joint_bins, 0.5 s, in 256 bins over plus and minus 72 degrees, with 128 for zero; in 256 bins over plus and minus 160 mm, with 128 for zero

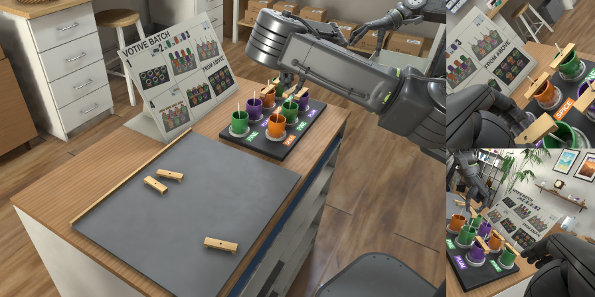R joints 82 72 -84 93 138 -52 -46, 520 -257 187, -3 44 -90, 59 73 34, 81, tips 13 -10 103, 18 89 104, 3 90 105, -11 90 102, -24 88 86. L joints 109 31 -113 116 61 -76 102, 513 83 146, 0 0 -100, -98 -19 0, 14, tips 12 -25 105, 20 -51 105, 5 -51 105, -8 -35 47, -18 -35 43. Torso joints 634. Base. Camera -129 807 662, 63 -46 -62, -59 -81 1

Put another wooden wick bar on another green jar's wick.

128 128 128 128 128 128 128 255 128 128 128 128 128 128 128 128 128 128 128 128 128 128 128 135 117 120 121 136 129 140 1 128 128 128 128 128 128 128 128 128 128 128 128 128 128 128 128 128 128 128
